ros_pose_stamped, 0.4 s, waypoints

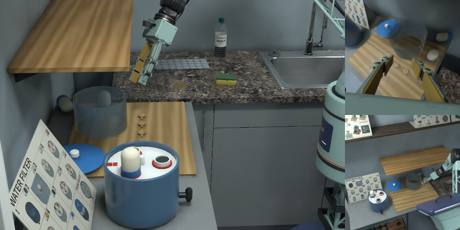R 867 -149 172, 43 44 -79, 45 -86 -23, 71. Camera 837 1749 946, -5 -89 -45, -100 5 0
pose: {position: {x: 0.8672, y: -0.1485, z: 0.1721}, orientation: {x: -0.927, y: -0.189, z: -0.267, w: 0.181}}
gripper: {position: 0.0706}

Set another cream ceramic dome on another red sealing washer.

pose: {position: {x: 0.9679, y: -0.2626, z: 0.1083}, orientation: {x: -0.902, y: -0.242, z: -0.345, w: 0.092}}
